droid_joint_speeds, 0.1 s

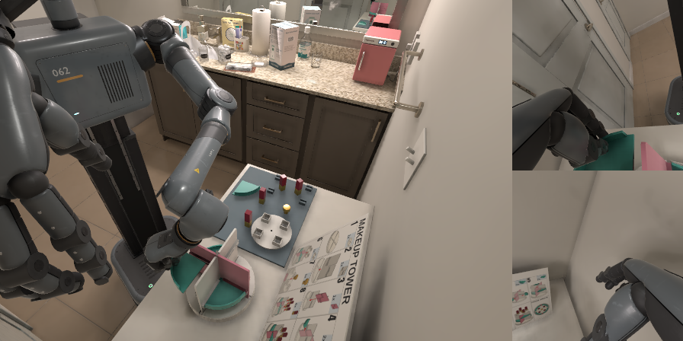R joints 103 49 -58 48 -107 94 -128, 702 -170 578, -3 23 -97, 86 -49 -14, 96, tips 17 -13 122, 29 106 123, 6 107 125, -18 107 121. L joints 64 16 -55 65 97 -83 -75, 542 -86 165, -1 -1 -100, 61 79 -1, 0, tips 17 -37 123, 24 -51 125, 6 -51 124, -14 -43 56. Torso joints 770. Camera 910 -172 769, -52 52 -68, 69 72 3

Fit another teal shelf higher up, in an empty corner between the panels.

[-0.01, 0.02, 0.01, 0.02, 0.01, 0.00, 0.00, 0.00, 0.000, 0.000, 0.000, 0.000, 0.000, 0.000, 0.000, 0.000, 0.000, 0.000, 0.000, 0.000, -0.09, -0.15, -0.06, -0.26, -0.11, 0.16, -0.12, 1.00, 0.000, 0.000, 0.000, 0.000, 0.000, 0.000, 0.000, 0.000, 0.000, 0.000, 0.000, 0.000, 0.000]
